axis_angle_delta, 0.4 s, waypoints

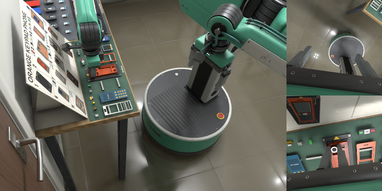R 595 -110 29, 1 -2 -100, -34 -94 1, 15. L 398 269 252, 0 0 -100, 0 -100 0, 110. Base. Camera 928 568 893, -40 -43 -81, -79 61 7

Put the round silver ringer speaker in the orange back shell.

right position: -0.1 0.1 0.0; rotation: 0.66 -0.75 -0.05 0.1; gripper: 1.3
base: 0.0 0.0 0.0
